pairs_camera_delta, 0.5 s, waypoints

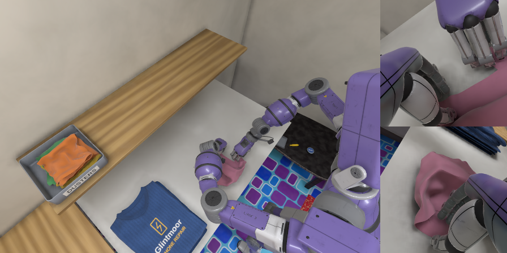R 281 172 1119, 3 58 81, -82 48 -31, 26, tips 15 27 124, 21 68 125, 4 68 125, -13 68 121. L 168 149 1135, 4 56 83, -60 68 -43, 24, tips 15 -27 125, 21 -66 125, 4 -67 125, -12 -67 122. Base. Camera 1826, 0 -56 -83

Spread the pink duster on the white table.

R: position x=+0 y=+1 z=+2 thumb thumb_x=+0 thumb_y=+0 thumb_z=+0 index index_x=+0 index_y=+0 index_z=+0 middle middle_x=+0 middle_y=+0 middle_z=+0 ring ring_x=+0 ring_y=+0 ring_z=+0 | L: position x=-3 y=+0 z=+4 grip=-1 thumb thumb_x=+0 thumb_y=+0 thumb_z=+0 index index_x=+0 index_y=+0 index_z=+0 middle middle_x=+0 middle_y=+0 middle_z=+0 ring ring_x=+0 ring_y=+0 ring_z=+0 | base forward=+0 left=+0 turn_left=+0.0
